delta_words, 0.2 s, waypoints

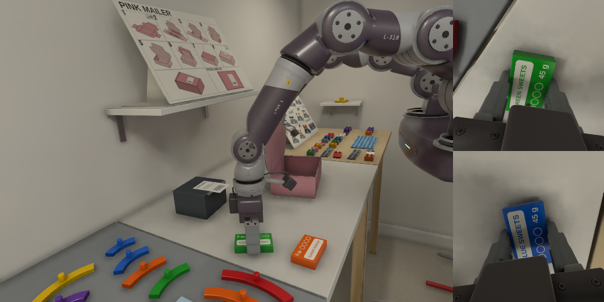R 165 364 1151, -16 98 7, 37 0 93, 49. L 30 366 546, 0 100 0, 7 0 100, 49. Base. Camera 1181, -2 27 96, 100 8 0

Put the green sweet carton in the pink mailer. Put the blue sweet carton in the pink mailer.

R up 4 tipaway 0 close 2 L up 6 close 3 B500500500
